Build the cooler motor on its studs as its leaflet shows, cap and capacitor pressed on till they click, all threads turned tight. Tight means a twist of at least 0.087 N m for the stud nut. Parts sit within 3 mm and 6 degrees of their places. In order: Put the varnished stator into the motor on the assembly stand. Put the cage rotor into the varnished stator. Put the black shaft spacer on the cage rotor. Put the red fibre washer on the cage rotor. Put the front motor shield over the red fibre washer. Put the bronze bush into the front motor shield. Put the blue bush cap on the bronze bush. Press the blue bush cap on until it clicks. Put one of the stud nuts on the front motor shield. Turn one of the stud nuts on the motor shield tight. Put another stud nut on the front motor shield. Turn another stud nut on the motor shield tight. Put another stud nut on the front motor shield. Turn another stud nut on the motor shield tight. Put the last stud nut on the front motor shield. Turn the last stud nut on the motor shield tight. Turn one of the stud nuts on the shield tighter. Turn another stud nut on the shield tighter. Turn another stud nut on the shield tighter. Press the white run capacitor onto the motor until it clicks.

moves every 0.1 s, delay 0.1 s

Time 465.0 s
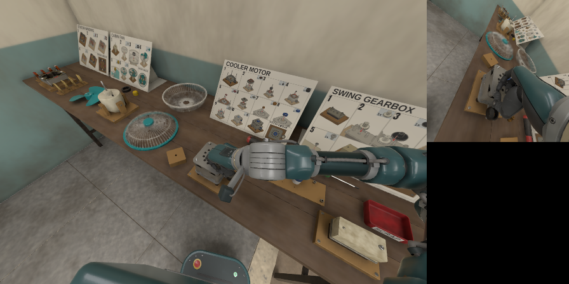C550 R506606310497599512426489567000t517536605i519557608m507545562r490543556l478542551e606555276

R499501499501465495500t500497500i500502500
R499499500501464496500t500497501i500502500
R499498500501465496500t500498500i500502499
R498499500501465496500i499502499e492494509
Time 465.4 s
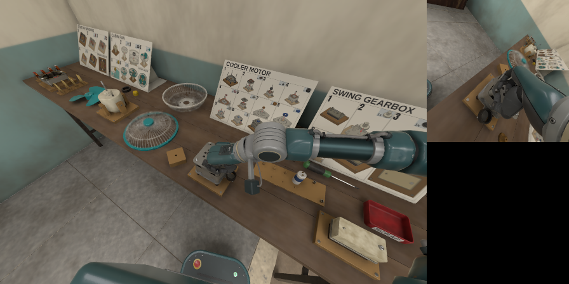C550 R506607310498599512403495522005t517533605i518561609m507545562r490543556l478542551e606545275

R497499499502463496500
R497499499502457496500m500500501
R498499499501452495500t501500501i500501500m500499505r500499502l500499501e478513523
R497500499501447493500m500499506r500498506l501498505
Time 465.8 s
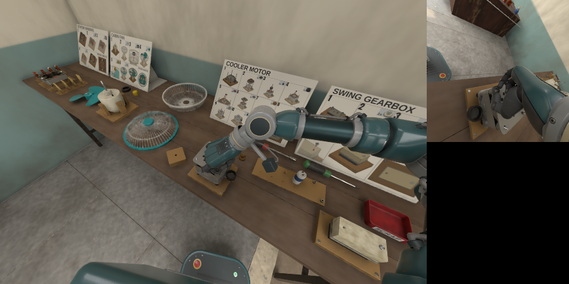C550 R505606310497599513406502465006t517532605i518562608m507545563r490543556l478542551e601546280

R497499498502443493500t501499501m500500506r500498504l500499504e460504532
R497500497502441492500m500500506r500498506l500500504
R498500498502440492500m500499505r500499505l501499504e453494528
R499501498502440492500m500499504
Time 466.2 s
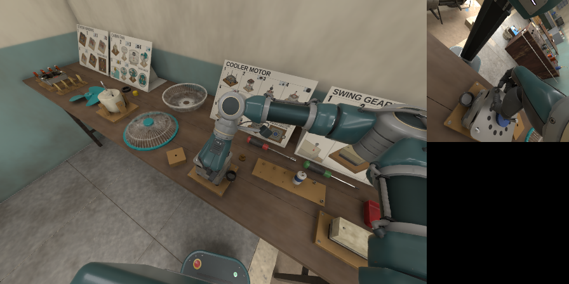C550 R505606310496599513463510408007t518532606i518563608m507544571r490540562l478540556e586548293

R499500498503440492500i500499500l501499503e456492519
R499500498503441492500r500500501
R499500498503443491500e462477510
R500501499502462493500e473475505
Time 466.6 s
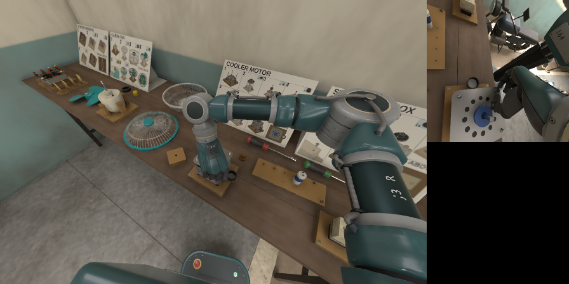C550 R505606309496599512547512413006t518532606i518562608m507543574r490540566l479539559e568545301

R500500499501485497500
hold
hold
hold
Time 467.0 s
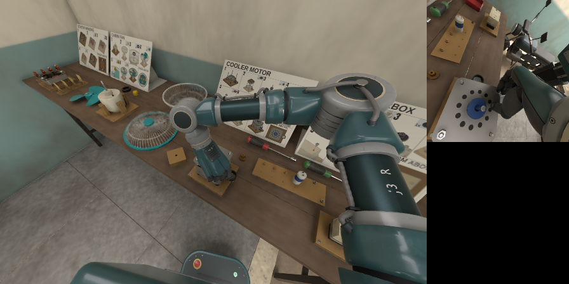C550 R505606309497599512567511426006t518532606i518562608m507543574r490540566l479539560e562539302

hold
Rt500505500i501495500
R499500499500501500500
R499500500500505500500i501495500
R499499500500511501500i499500500
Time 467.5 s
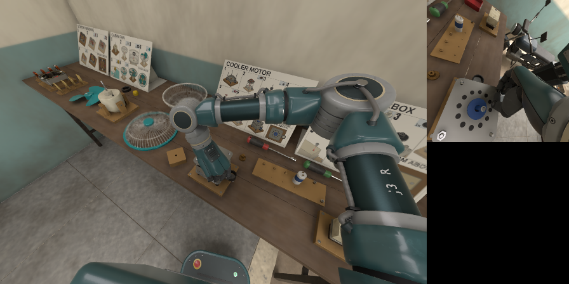C550 R505606309497599512566511425000t518536606i519559608m507543574r490540566l479539560e562539302

R499500500500529504500e517505496
R499500501499548506500t501501498i501494497m500500499r500500499l500500499
R500500501498557507500t501506496i502489494m500500497r500500497l500500497e537509488
R500499501498559507500t501510494i503485492
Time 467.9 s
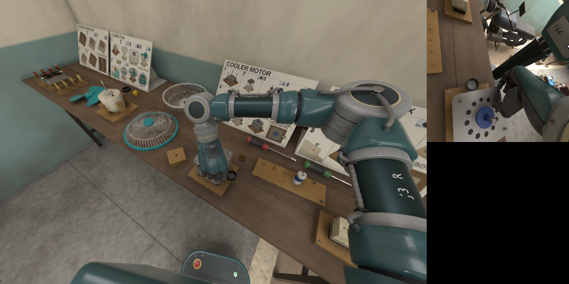C550 R505606309498599513520513403000t518536605i518559608m507543573r490540565l479539559e569541301

R500499501498560507500m500500497r500500497l501501497e547506478
R500499502498559508500t501511494i503485491m500500497r500500497l501501497e549504473
R500500502498559508500m500500497e546500470
R501500501498558508500m500500497r500500497l500500498
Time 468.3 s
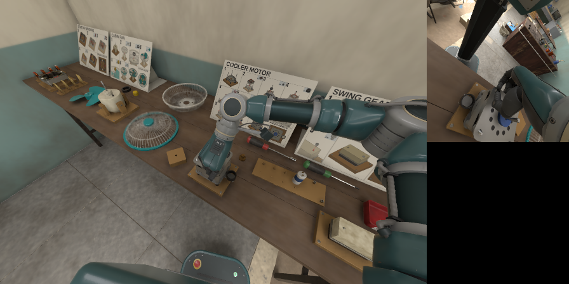C550 R505606310498599512438508422000t518536605i519558609m507544569r490540561l479540555e587544292

R501500501499554507500m500500497r500501497l500500498e534488469
R500500501499549506500e523477474
R500500501499542505500t502511495m500500497r500501498l500501498e513469480
R500501500499534504500
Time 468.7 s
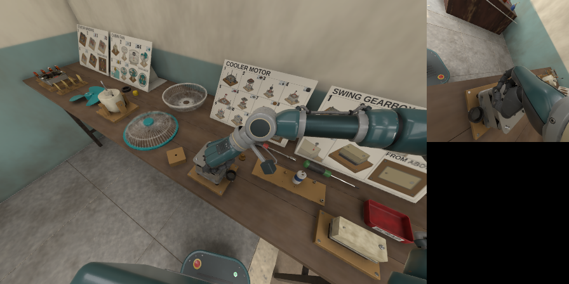C550 R505606310497599512401499487000t517537605i519558609m507544566r490541558l479540553e600538281

R500501500500528503500m500501498r500501498
R500501499500525503500e502487493
R500502498499524503500e511513494
R500502497499528503500m500501499r499501499l500501499e516542496
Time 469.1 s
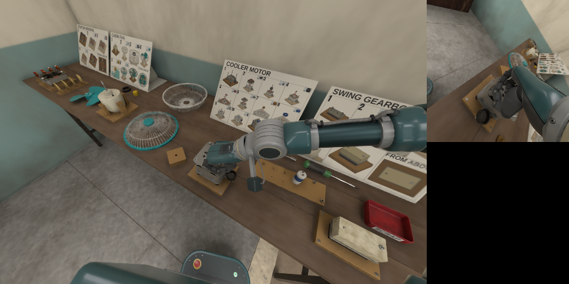C550 R506606311497599513404494527000t516537605i519557608m507544563r490542556l478541551e601527276

R499502498499535504500e516562498
R499502498499539505500e507564503
R499501499500529504500
hold
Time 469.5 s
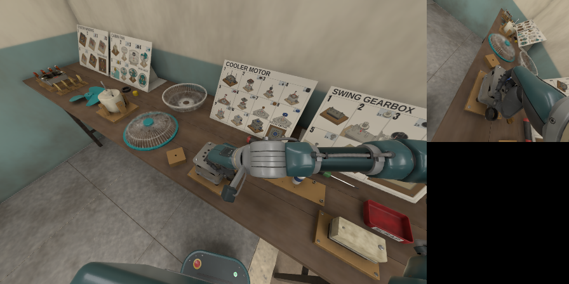C550 R506607310496599512429489570000t516537605i519557608m507545563r490542556l478542551e606548276

hold
R499501499500500499500
hold
Rt504510495i502488492r500501500
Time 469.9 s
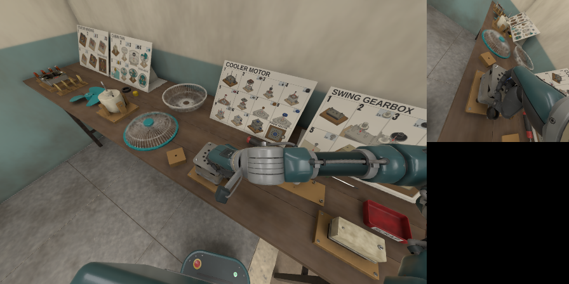C550 R506607310497599513433488574000t516537605i520557608m507545563r490542556l478542551e605552277

R499501499500497499500t502505498i501494497
R499501500500493499500t499500500i501500500r500499500
R499502499500483498500t499499500i500501500r500499500
R498502499501473496500t499498500i500502500e504480494
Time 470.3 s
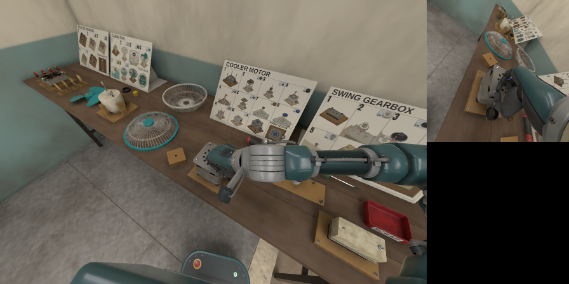C550 R506607310497599513428489568000t516536605i519557608m507545563r490542556l478542551e606551276

R498501499501467495500t500497501i500502500
R499499499501465496500t500496502i500503500
R499498500501466496500t500498500i500503500
R498499500502467497500t500500499
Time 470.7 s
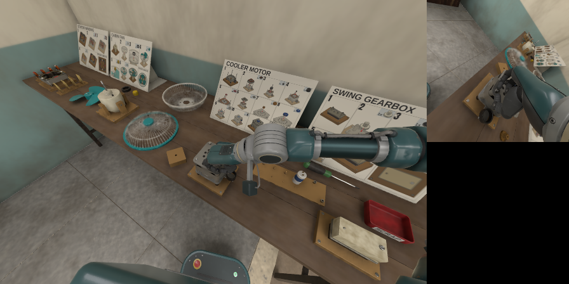C550 R506606310497599512404494528006t516532606i519561609m507545563r490542556l478542551e606541275

R497499500501467497500e497523508
R497499499501460495500t501500500m500499505r500499504l500498504e491543515
R498500499502450494500t501499501i499500499m500498507l500499503
R498500499502444494500t501499501m500498507r500499507l501498505
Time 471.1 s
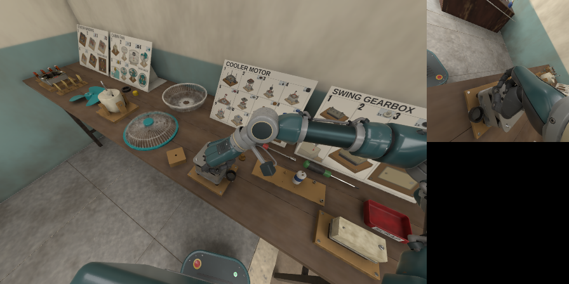C550 R505606310497599513404501474005t516533605i519562608m507544565r490541558l478541553e603549279

R497499498502441493500t501499501m499500506
R497499498502440492500m499500504r500499504l500500502e454497534
R498500498502440492500m500500503r500500502l500500502
R498500498503441492500m500500502r500500502e452485526
